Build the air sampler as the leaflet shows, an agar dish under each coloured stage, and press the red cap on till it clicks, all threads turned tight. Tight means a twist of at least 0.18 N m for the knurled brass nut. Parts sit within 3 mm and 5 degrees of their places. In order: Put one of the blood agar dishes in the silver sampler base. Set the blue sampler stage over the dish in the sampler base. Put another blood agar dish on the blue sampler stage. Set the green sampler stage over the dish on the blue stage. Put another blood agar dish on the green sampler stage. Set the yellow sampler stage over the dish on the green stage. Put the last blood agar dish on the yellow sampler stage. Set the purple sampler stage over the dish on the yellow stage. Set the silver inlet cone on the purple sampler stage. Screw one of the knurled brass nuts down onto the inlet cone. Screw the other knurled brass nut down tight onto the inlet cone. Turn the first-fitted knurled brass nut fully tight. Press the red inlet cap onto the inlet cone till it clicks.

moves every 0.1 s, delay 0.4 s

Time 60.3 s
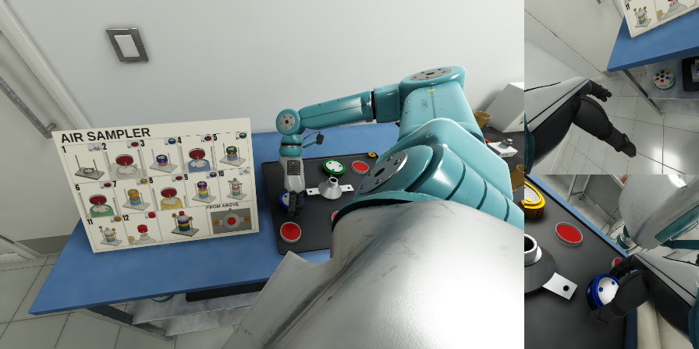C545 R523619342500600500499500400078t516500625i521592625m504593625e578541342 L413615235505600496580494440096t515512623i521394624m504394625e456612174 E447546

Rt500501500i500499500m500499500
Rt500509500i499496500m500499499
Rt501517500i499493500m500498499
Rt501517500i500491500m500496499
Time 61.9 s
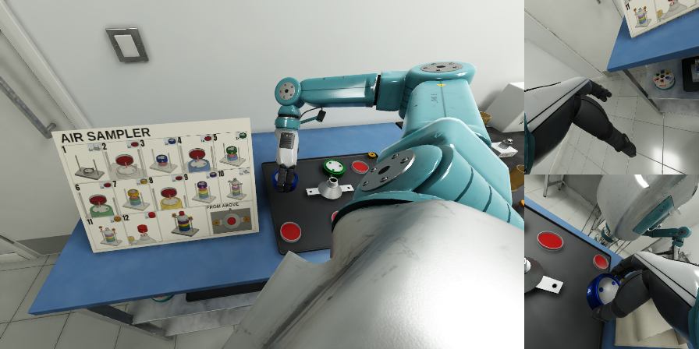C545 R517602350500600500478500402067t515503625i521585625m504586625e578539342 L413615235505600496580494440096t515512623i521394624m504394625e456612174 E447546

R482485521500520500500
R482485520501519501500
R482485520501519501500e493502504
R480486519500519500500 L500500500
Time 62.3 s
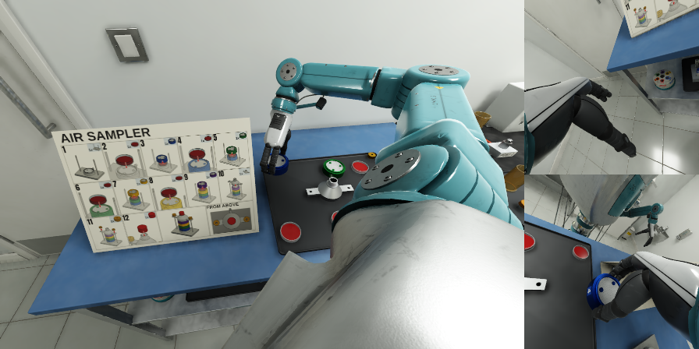C545 R510594358501600500451500413067t515503625i521585625m504586625e576540343 L413615235505600496580494440096t515512623i521394624m504394625e456612174 E447546

R479487519500519500500
R479488519500519500500
R478489519501520500500
R477490518501520500500
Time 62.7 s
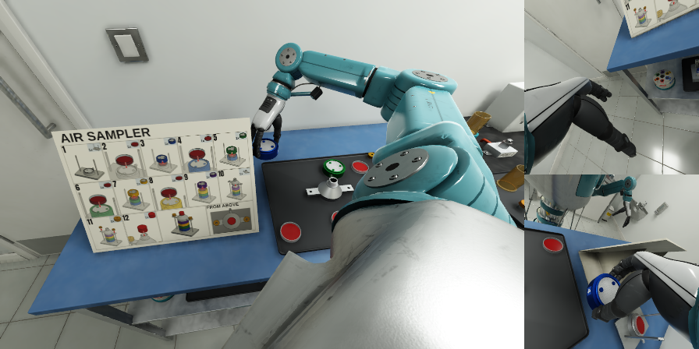C545 R502588367500600500428500431067t515503625i521585625m504586625e573543345 L413615235505600496580494440096t515512623i521394624m504394625e456612174 E447546

R476491517500519500500
R475492517500519501500
R474494516501519500500
R473495515501519500500
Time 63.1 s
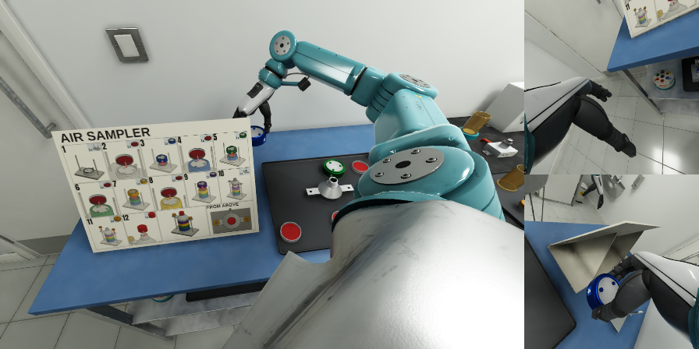C545 R493582375500600500411500455067t515503625i521585625m504586625e567546347 L413615235505600496580494440096t515512623i521394624m504394625e456612175 E447546

R473496514500519500500
R473497514500520500500
R472498514501520500500
R471500514501519501500
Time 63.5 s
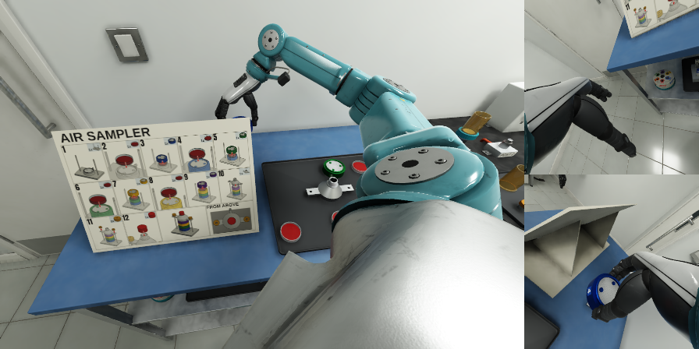C545 R482579382500600500402500482067t515503625i521585625m504586625e560548349 L413615235505600496580494440096t515512623i521394624m504394625e456612174 E447546

R470501514501518501500
R471504514500515500500e473500502
R472507513500510500500e473499501
R481508508501505500500
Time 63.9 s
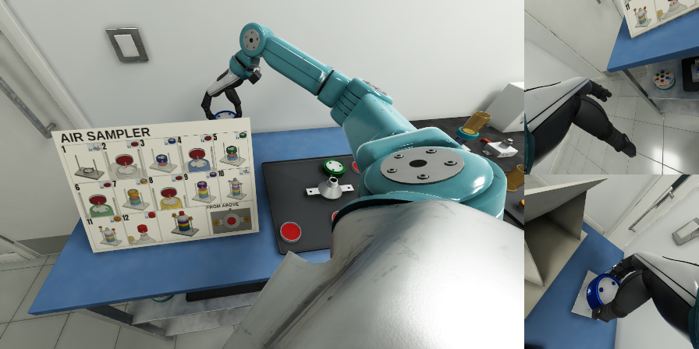C545 R470578389501600499401501511067t515503625i521585625m504586625e551550351 L413615235505600496580494440096t515512623i521394624m504394625e456612174 E447546

R491508504
hold
R501502500t499517499i500490499
hold
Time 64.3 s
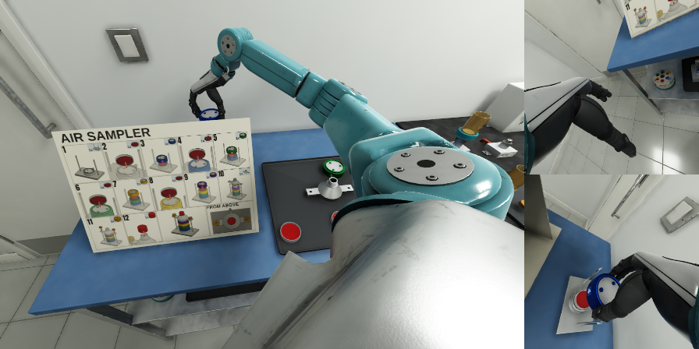C545 R457580395500600499405500532067t515503625i521585625m504586625e539551352 L413615235505600496580494440096t515512623i521394624m504394625e456612174 E447546

R500500500
hold
hold
R499509500
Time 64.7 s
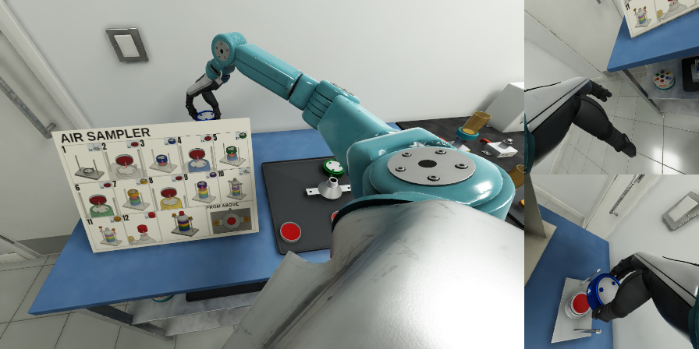C545 R455582395500600500406500533067t515503625i521585625m504586625e537551352 L413615235505600496580494440096t515512623i521394624m504394625e456612174 E447546

R499519500t502517500
R499528500500501500500
R500532499501502500500
R500534499
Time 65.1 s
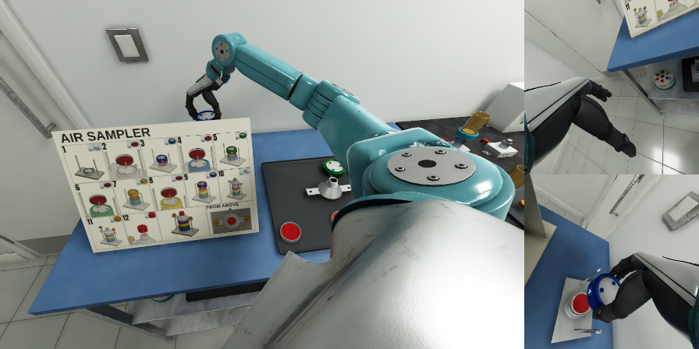C545 R455582396500600500406500533067t514503624i521585625m504586625e537552352 L413615235505600496580494440096t515512623i521394624m504394625e456612174 E447546

R500534500
R500533500
R500531500
R500523500
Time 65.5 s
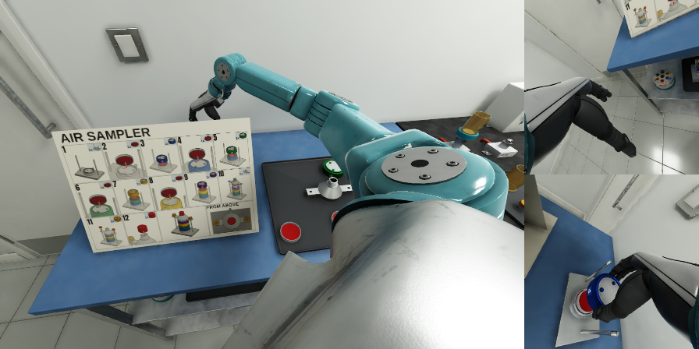C545 R455595395500600501406500535067t515503624i521585625m504586625e538556351 L413615235505600496580494440096t515512623i521394624m504394625e456612174 E447546

R500515500
R500509500
R500506500
R500503500
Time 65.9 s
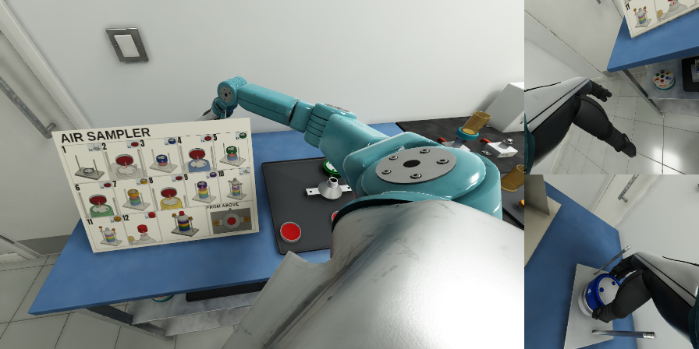C545 R455609395500600501406500535067t515503624i521585625m504586625e538561349 L413615235505600496580494440096t515512623i521394624m504394625e456612174 E447546

hold
hold
hold
hold
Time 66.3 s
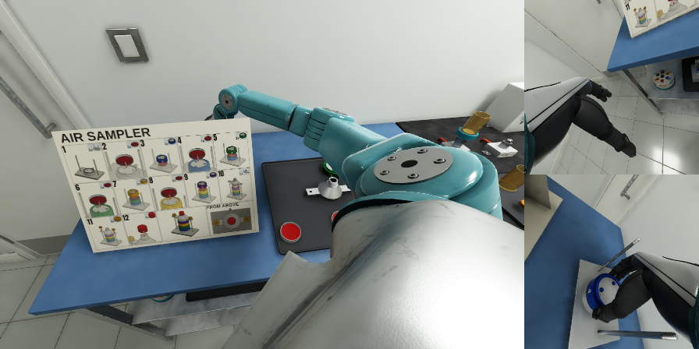C545 R455612395500600501406500535067t515503624i521585625m504586625e537563349 L413615235505600496580494440096t515512623i521394624m504394625e456612174 E447546

Rt501509501i500495500m500497500
Rt500499500i500499500m500499500
Ri500501500m500501500
Rt500499500i500502500m500502500
Rt500499500i500502500m500503500
Rt500498500i500503500m500503500
Rt500494500i500509500m500508500
Rt500496500
Rt500499500
Rt500502500
R500495500
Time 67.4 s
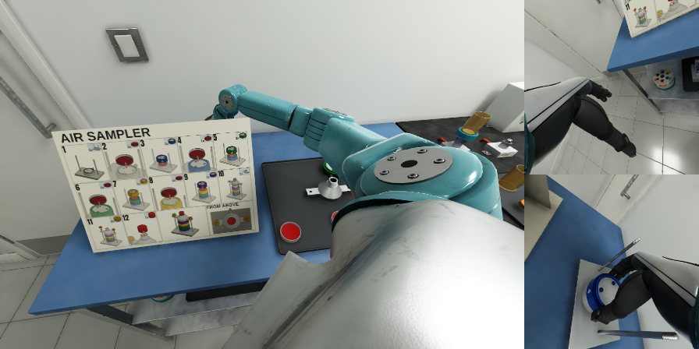C545 R455613395500600501406500535075t515499624i522589625m504590625e537563349 L413615235505600496580494440096t515512623i521394624m504394625e456612174 E447546

R500486500
R500477500
R500472500
R501469500
R502467499
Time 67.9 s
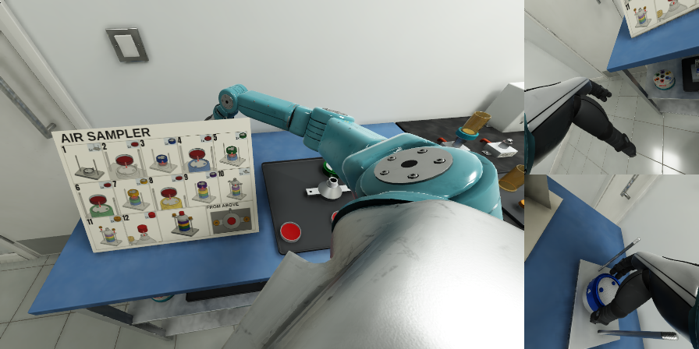C545 R455612395500600501406500535083t515498624i522596625m504596625e538563349 L413615235505600496580494440096t515512623i521394624m504394625e456612174 E447546

R510466497
R523465494e525483503
R536469491500501500500
R545476488
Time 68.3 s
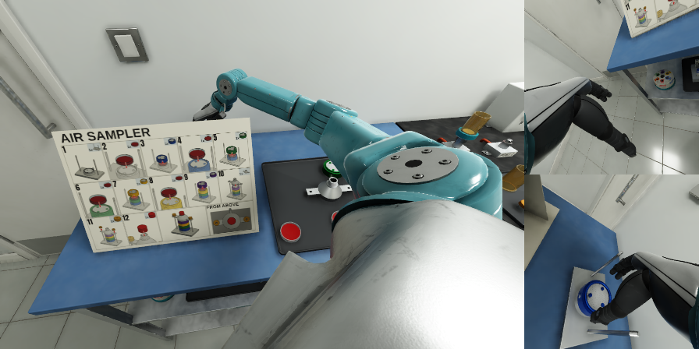C545 R455601396500600501406500535083t515498624i522596625m504596625e538559350 L413615235505600496580494440096t515512623i521394624m504394625e456612174 E447546

R549483487499502500500
R550488486499502500500
R551491486499502500500
R552493487499502500500
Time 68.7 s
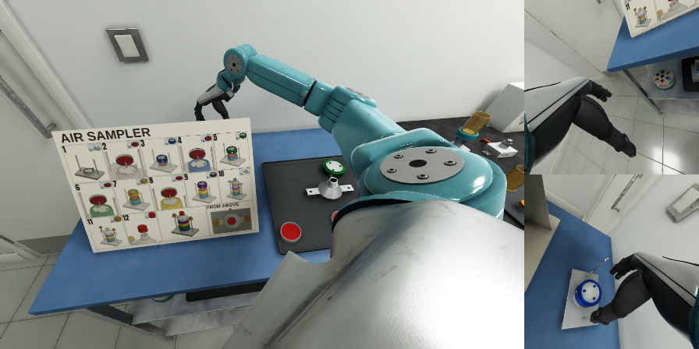C545 R464586393500600502407499536083t515498624i522596625m504596625e548553351 L413615235505600496580494440096t515512623i521394624m504394625e456612174 E447546

R553496489499502500500
R553499490499502500500e540455468
R553501490499502500500e534462466
R553503492500502500500
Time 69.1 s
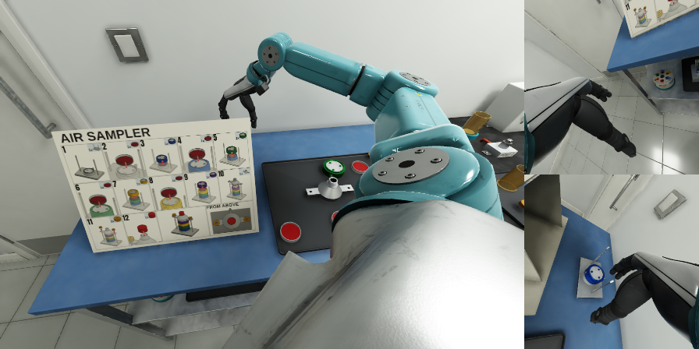C545 R485580387500600501408499538083t515498624i522596625m504596625e571543346 L413615235505600496580494440096t515512623i521394624m504394625e456612174 E447546

R553506493500502500500
R553509494499502499500
R552512496499503499500
R552516497
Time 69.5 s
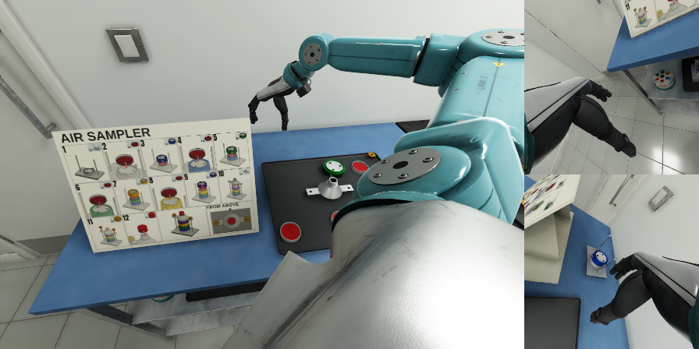C545 R508580383500600501409499541083t515498624i522596625m504596625e589524333 L413615235505600496580494440096t515512623i521394624m504394625e456612174 E447546

R551519498500502500500
R549521499500502500500
R548523501500502499500
R548525501499502499500
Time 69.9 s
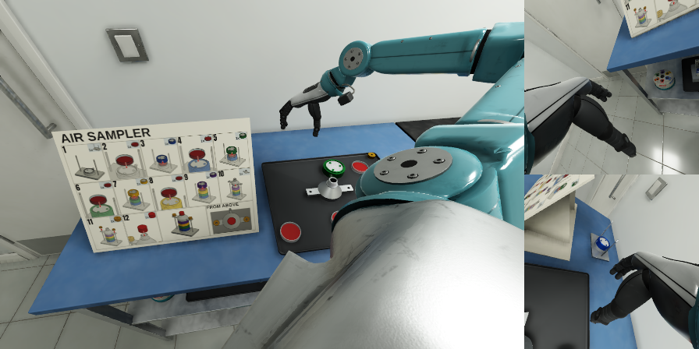C545 R531583380500600501410500544083t515498624i522596625m504596625e598517319 L413615235505600496580494440096t515512623i521394624m504394625e456612174 E447546

R547527502499502500500
R547527502500502500500
R546527502500502499500
R544528502500502499500
